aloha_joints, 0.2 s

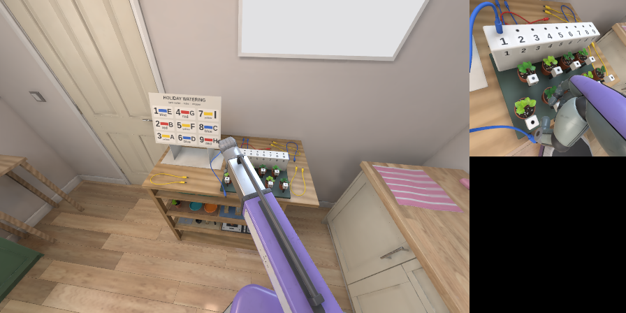R joints -39 95 140 -15 -88 87, 579 399 1033, -17 35 -92, 66 -65 -37, 8, tips 17 29 104, 18 67 105, 7 36 86, -9 32 78, -18 32 70. Torso joints 700. Base. Head 18 43. Camera 35 199 1686, 70 23 -68, 31 -95 0
[-0.684, 1.664, 0.140, -0.257, -1.529, 1.517, 0.08, 0.017, 0.029, 0.104, 0.018, 0.067, 0.105, 0.007, 0.036, 0.086, -0.009, 0.032, 0.078, -0.018, 0.032, 0.070, 0.700, 0.000, 0.000, 0.000, 0.320, 0.744]

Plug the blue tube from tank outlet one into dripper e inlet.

[-0.737, 1.641, 0.144, -0.312, -1.660, 1.675, 0.09, 0.017, 0.029, 0.105, 0.018, 0.067, 0.105, 0.007, 0.036, 0.087, -0.008, 0.031, 0.078, -0.018, 0.032, 0.070, 0.700, 0.000, 0.000, 0.000, 0.320, 0.744]
